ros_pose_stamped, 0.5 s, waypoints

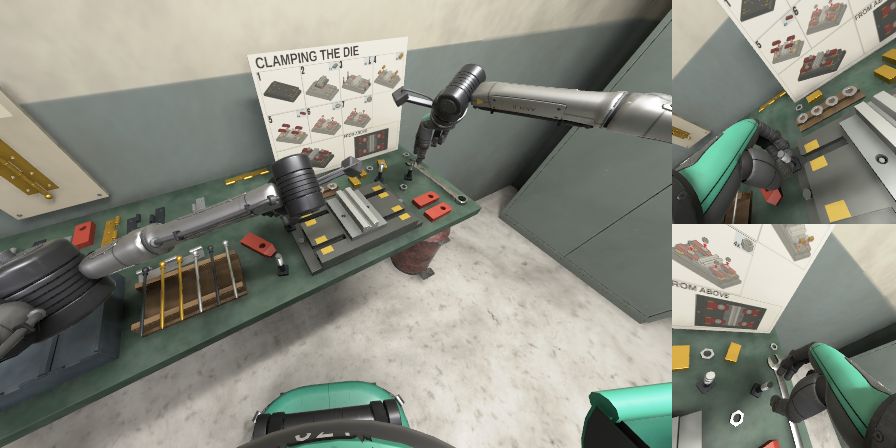R 661 -289 85, 0 0 -100, 95 -33 0, 30, tips 15 24 124, 23 69 125, 7 69 125, -10 40 66, -22 39 60. L 477 59 58, 8 2 -100, -87 -49 -8, 0, tips 16 -38 124, 23 -58 125, 6 -45 123, -10 -43 56, -22 -41 51. Base. Camera 144 -8 427, 64 -7 -76, -9 -100 1
right_pose: {position: {x: 0.6608, y: -0.2886, z: 0.0850}, orientation: {x: 0.814, y: 0.580, z: 0.000, w: 0.001}}
right_gripper: {position: 0.0299}
right_thumb: {thumb_x: 0.0151, thumb_y: 0.0243, thumb_z: 0.1243}
right_index: {index_x: 0.0233, index_y: 0.0690, index_z: 0.1253}
right_middle: {middle_x: 0.0066, middle_y: 0.0695, middle_z: 0.1251}
right_ring: {ring_x: -0.0100, ring_y: 0.0402, ring_z: 0.0663}
right_little: {little_x: -0.0215, little_y: 0.0390, little_z: 0.0597}
left_pose: {position: {x: 0.4769, y: 0.0588, z: 0.0579}, orientation: {x: -0.861, y: 0.506, z: -0.030, w: 0.031}}
left_gripper: {position: 0.0000}
left_thumb: {thumb_x: 0.0160, thumb_y: -0.0377, thumb_z: 0.1238}
left_index: {index_x: 0.0234, index_y: -0.0577, index_z: 0.1250}
left_middle: {middle_x: 0.0056, middle_y: -0.0454, middle_z: 0.1232}
left_ring: {ring_x: -0.0104, ring_y: -0.0426, ring_z: 0.0561}
left_little: {little_x: -0.0216, little_y: -0.0414, little_z: 0.0512}
base: {forward: 0.0000, left: 0.0000, turn_left: 0.000}

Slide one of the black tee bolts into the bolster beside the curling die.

right_pose: {position: {x: 0.6607, y: -0.2886, z: 0.0851}, orientation: {x: 0.814, y: 0.580, z: 0.000, w: 0.001}}
right_gripper: {position: 0.0297}
right_thumb: {thumb_x: 0.0149, thumb_y: 0.0241, thumb_z: 0.1243}
right_index: {index_x: 0.0233, index_y: 0.0684, index_z: 0.1249}
right_middle: {middle_x: 0.0066, middle_y: 0.0696, middle_z: 0.1251}
right_ring: {ring_x: -0.0103, ring_y: 0.0402, ring_z: 0.0665}
right_little: {little_x: -0.0212, little_y: 0.0393, little_z: 0.0600}
left_pose: {position: {x: 0.4765, y: 0.0591, z: 0.0617}, orientation: {x: -0.849, y: 0.526, z: -0.041, w: 0.009}}
left_thumb: {thumb_x: 0.0171, thumb_y: -0.0467, thumb_z: 0.1208}
left_index: {index_x: 0.0219, index_y: -0.0497, index_z: 0.1221}
left_middle: {middle_x: 0.0055, middle_y: -0.0439, middle_z: 0.1224}
left_ring: {ring_x: -0.0102, ring_y: -0.0425, ring_z: 0.0560}
left_little: {little_x: -0.0212, little_y: -0.0414, little_z: 0.0512}
base: {forward: 0.0000, left: 0.0001, turn_left: 0.001}
